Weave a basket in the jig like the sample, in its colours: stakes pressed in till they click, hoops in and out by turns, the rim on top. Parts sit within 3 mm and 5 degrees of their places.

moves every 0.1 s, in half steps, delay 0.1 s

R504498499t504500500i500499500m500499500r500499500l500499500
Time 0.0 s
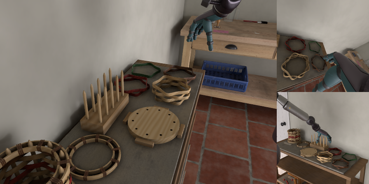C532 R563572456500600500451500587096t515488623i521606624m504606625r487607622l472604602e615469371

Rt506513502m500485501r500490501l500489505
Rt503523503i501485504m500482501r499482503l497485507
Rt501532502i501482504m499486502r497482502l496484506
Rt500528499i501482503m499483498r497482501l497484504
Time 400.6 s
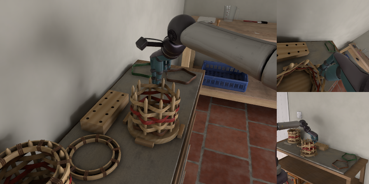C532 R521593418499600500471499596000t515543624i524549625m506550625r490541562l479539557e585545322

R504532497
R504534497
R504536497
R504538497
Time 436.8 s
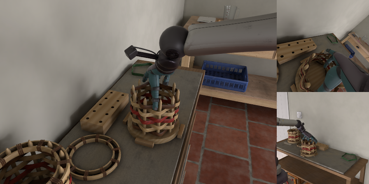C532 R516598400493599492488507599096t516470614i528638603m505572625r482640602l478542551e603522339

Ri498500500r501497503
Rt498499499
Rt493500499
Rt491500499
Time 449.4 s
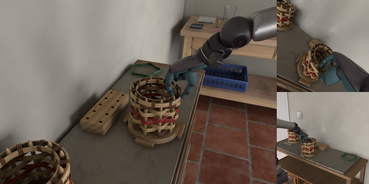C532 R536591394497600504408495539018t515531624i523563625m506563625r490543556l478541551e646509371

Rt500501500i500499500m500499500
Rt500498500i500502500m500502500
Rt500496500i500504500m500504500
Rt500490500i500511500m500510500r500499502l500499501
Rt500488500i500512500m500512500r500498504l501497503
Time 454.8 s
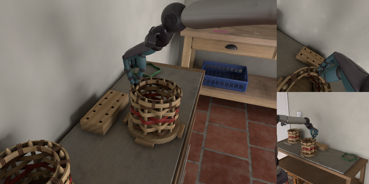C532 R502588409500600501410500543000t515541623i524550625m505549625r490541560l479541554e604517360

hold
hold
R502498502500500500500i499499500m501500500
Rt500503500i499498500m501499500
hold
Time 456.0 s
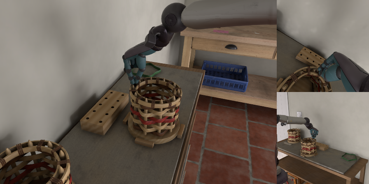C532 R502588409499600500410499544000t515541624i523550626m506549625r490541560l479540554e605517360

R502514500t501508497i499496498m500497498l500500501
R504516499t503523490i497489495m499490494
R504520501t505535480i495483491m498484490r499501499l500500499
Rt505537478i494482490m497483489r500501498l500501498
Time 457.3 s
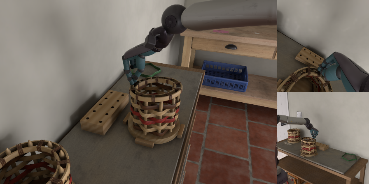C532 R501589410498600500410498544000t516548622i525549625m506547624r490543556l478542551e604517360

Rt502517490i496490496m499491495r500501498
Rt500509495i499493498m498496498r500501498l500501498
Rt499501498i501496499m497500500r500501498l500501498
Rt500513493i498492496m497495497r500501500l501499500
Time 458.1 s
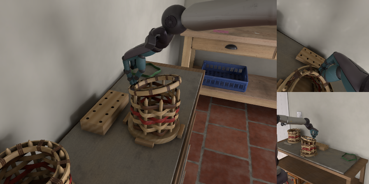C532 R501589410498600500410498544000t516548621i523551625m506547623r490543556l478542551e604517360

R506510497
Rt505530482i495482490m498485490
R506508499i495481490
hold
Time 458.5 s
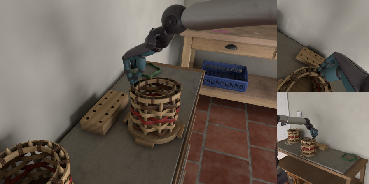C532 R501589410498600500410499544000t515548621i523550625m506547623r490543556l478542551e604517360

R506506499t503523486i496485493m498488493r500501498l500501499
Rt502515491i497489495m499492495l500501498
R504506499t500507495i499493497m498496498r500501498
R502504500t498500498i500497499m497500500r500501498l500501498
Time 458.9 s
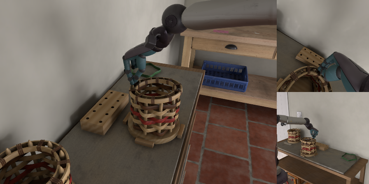C532 R502588410499600500410499544000t517548621i525550625m508547624r490544554l478542549e604517360

Rt497494501i499502501m498504502r499501499l500501500
R504502499t498494501i500502501r500499502l501499503
Ri501502501m500504502r500499504l501498504
Rr500498505l501498504
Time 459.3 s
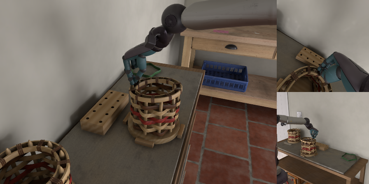C532 R502588410499600500410499544000t515545620i525550625m505547624r490543555l478542550e604517360

R504500499t498496501l501499503
Rm499504502r500499502l501499502
R504498499r500500502l501499502
Rr500500501
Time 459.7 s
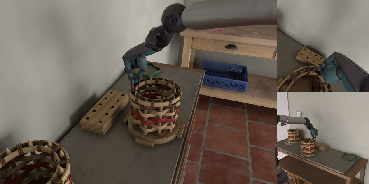C532 R502588409499600500410499543000t514543621i525549625m504550625r490542560l479540554e605517360

R502498502
Rt501511496i498495498m500494497
R502496502t503525487i496488494m500487492
Rt504530483i495485492m499484490r500501497l500501498
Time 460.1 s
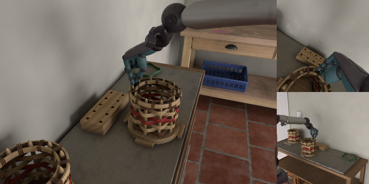C532 R502588409500600500410500543000t514545620i525548625m504549625r490542560l479540555e605517360

Rt502520489i496492496m498488493
R502496502t499512493i498496498m495494496l500501498
R502494502t499504497i501497499m495498499r500501497l500501498
Rt497495500i500503501m496502501l500501498
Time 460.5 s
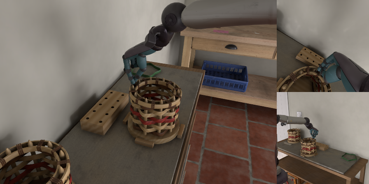C532 R502588409500600500410500543000t515547619i525547624m505549624r490543558l478541552e605517360

Rt499493502i501504502m500503503
R502496500i501503501m501502502r500499501l501500501
R502494500t500501500i499498500m500499500r500499503l501499503
Rt500493502i499501500m501501500r500497510l501497509
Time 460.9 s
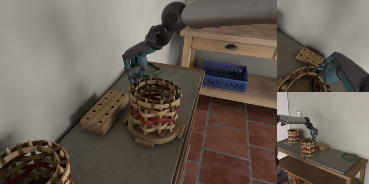C532 R502587409500600500410500544000t513541620i526551626m504551627r490543556l478542551e605517360

R502494502
Rt500494503i500501501m502501500l500499505
R504494501t501498502
hold
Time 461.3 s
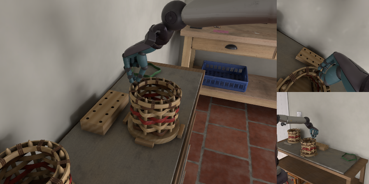C532 R502586409500600500410500544002t513535623i525552626m505552626r490540566l479539560e605516360

Rt501502501m500499500
Rt501503500i500501500m500499499
Rt501503500
Rt500504500
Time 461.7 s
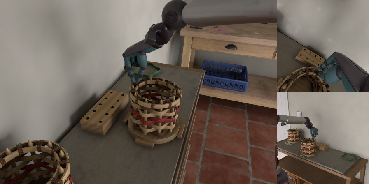C532 R502586409500600500410500544000t514537624i524548625m505551626r490540566l479539560e605516360

Rt501504501i500503501m501500500
hold
Rt501505499i500501500m500499499
Rt502515494i498494497m499493496r500501499l500500498
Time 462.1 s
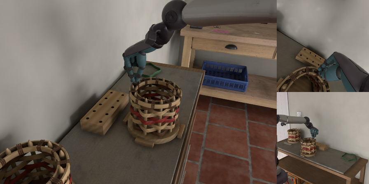C532 R502586409500600500410500544000t515540625i523550625m506551626r490540566l479539560e605516360

Rt503521491i498491496m499490495r500500497l501500497
Rt503517493i498494497m500492496r500500497l501501497
Rt502508497i500498499m500497499r500500497l501501497
Rt501501499i501502501m499501501r500500497
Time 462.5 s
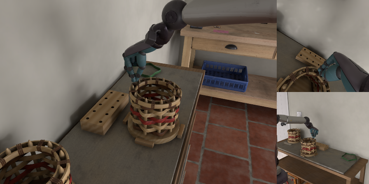C532 R502586409500600500410500544000t514541624i523547624m507549624r490540563l479540557e605516360

Rm499501500r500500497l500500498
Rt500503499r500501498l500501498
Rt500503499m500499500l500500499
R504498499501500506500t500503499m500499500
R508496499501500510500l500500501
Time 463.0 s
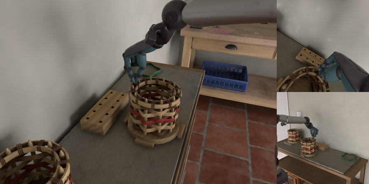C532 R502586409499600500410499544000t515541624i524549625m506550625r490541560l479540554e605516360

R510496499502500516500t500503499r499500501l500500501
R512496500502500516500i499499499
R512496498504500518500m500498499
R512496498504500518500
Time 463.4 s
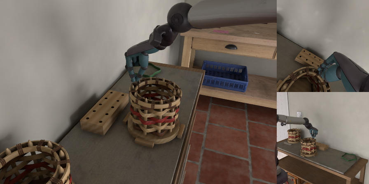C532 R503586409492600501410493543000t515541624i524549625m506550625r490541560l478540555e609515360

R512496498504500518500
R512496498502500518500
R512496500502500518500
R512496500502502518500
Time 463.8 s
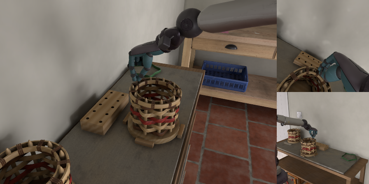C532 R504585409482598504412482543000t515541624i524550625m506550625r490541561l478540555e615513361

R512496500502502518500
R512498498502500518500
R512498498504500516500
R510496499504500512500
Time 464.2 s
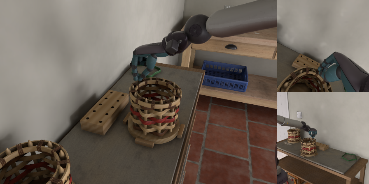C532 R505585409472596505414472543000t515541624i524550625m506550625r490541561l478540555e619512362

hold
R504498499501500504500
hold
hold
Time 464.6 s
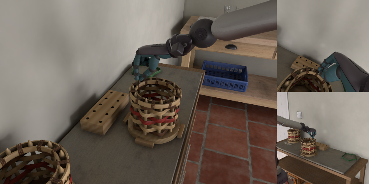C532 R505584408467594507416467543000t515541624i524550625m506550625r490541561l478540555e622511363

hold
Rt500502499
Rt508502500i502507502m501503502
Rt532519492i507541503m502521507r500497512l501499504
Rt545533479i507570490m502566503r498515547l500501525
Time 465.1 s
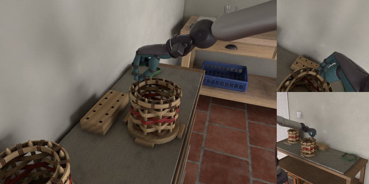C532 R505584408466594507416467543000t519542624i525555627m506552626r490541561l478540555e622511363

Rt537544465i505577472m498586485r493564557l491530547
Rt510546459i498552471m496571474r493605520l479572533
Rt497532469i495524481m496538475r495587488l479578504
R504498501t494516484m499515487l488546487
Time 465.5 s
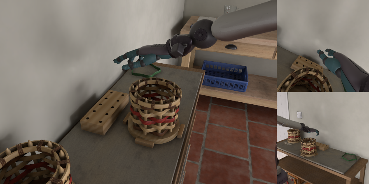C532 R505584408466594507416467543030t562598578i529640601m505646610r483634607l460604600e622511363

Rt497501500i495493506m499500500r500509492
Rt498487510i491465524m499464519r501482513l501497502
Rt490473514i490432528m500414509r503435520l506466513
Rt479461508i494421516m502407472r506405488l516431497
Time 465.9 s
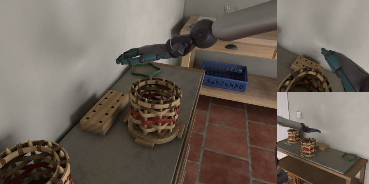C532 R506584408466594507416467543002t555590586i518607623m504606626r484616616l460606598e622511363

Rt467455495i500440501m502438453r506424453l517432467
Rt476468494i502472496r504465453l507460457
Rt485482496i501492498l505490475
Rt493495498i500497499m501498493r501499493l503500494
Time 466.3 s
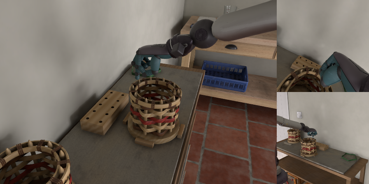C532 R506584408466594507416467543000t524546583i517551625m506544579r490540571l477538563e622511363

Rt498499499i500497499r500500495l501501497
R502502500t499499498m500500497
R504506499
R504510499l500500499
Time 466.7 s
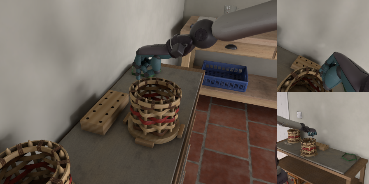C532 R506585408466594507416467543000t522545581i517548625m506543575r490540566l478539560e622511363

R506512497
R504510497
R504508499
R504506501
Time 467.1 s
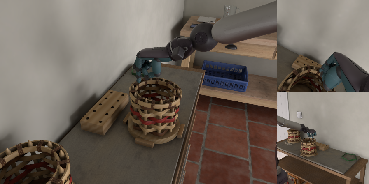C532 R506587408466594507416467543000t521544580i517548624m506544575r490540566l478539560e622511363

R504506501
R502506500
R502506500
R502506500
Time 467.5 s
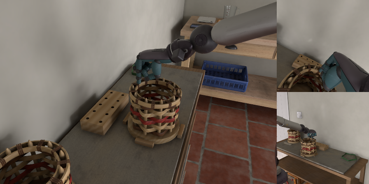C532 R506588408466594507416467543000t521544580i517548624m506544575r490540566l478539560e621511364

R502506502
R502506502
R502506502
R504508499
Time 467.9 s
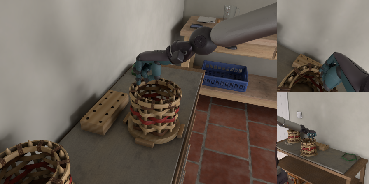C532 R506589408466594507416467543000t521544580i517547624m506544575r490540566l478539560e621511364

R504510499
R502498502500500500500
hold
hold
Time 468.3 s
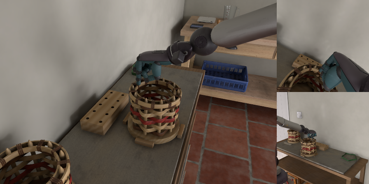C532 R506589408466594507416466543000t521544580i517548625m506544575r490540566l478539560e621511364

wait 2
R502500500i500501500
hold
R502502500i500499500
R502504500i500500501
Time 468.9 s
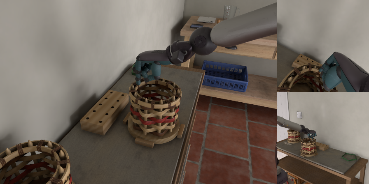C532 R506589408466594507416466543000t521544580i517548624m506544575r490540566l478539560e621511364

R502506502
R502508502
R502510500
R502512500
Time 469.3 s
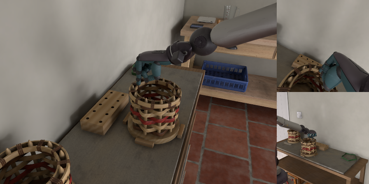C532 R506589408466594507416466543000t521544580i517547624m506544575r490540566l478539560e621511364

hold
hold
R502512500
hold
Ri499502500
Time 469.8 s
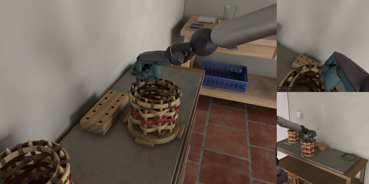C532 R506589408465593507416466543000t521544580i517547624m506544575r490540566l478539560e620511365

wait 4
R502514500
R500516500
R500520500
R500522500
R502524500
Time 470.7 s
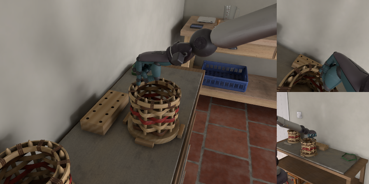C532 R505589408465593507417465543000t521544580i517547624m506544575r490540566l478539560e620511365

R502526500
hold
Ri499503501
R500526500
Ri499503501
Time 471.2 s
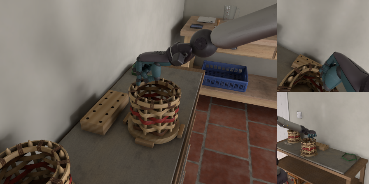C532 R506590408464593507417465543000t521544580i517547624m506544575r490540566l478539560e620511365

Ri499504501
hold
Ri499504501
hold
hold
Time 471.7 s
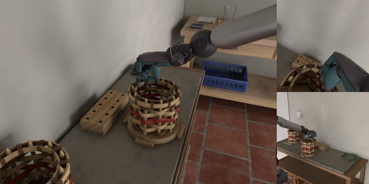C532 R506590408464593507417465543000t521544580i517548624m506544575r490540566l478539560e620511365

R502526500
R502530500
R502532500
R502534500
R502536498
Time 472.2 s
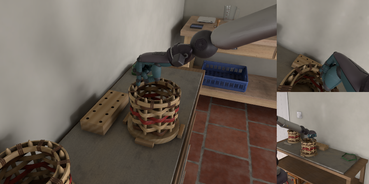C532 R506590408464593507417464543000t521544580i517549625m506544575r490540566l478539560e620511366

R502538498
hold
R500538500
hold
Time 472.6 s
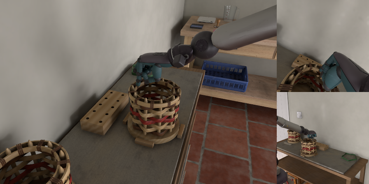C532 R506590408463593508417464543000t521544580i517550625m506544575r490540566l478539560e620511366

hold
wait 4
Ri499503500
hold
Ri499504500
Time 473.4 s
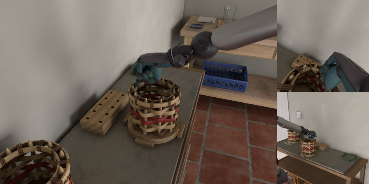C532 R506591408463593508417464543000t521544580i517549625m506544575r490540566l478539560e620511366

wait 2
R500538498i499504501
R500540498i499505501
R502542498
R501544496
hold
R500544498
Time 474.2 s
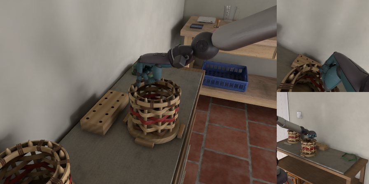C532 R506591408463592508417463543000t521544580i517550625m506544575r490540566l478539560e620511367

hold
hold
hold
hold
hold
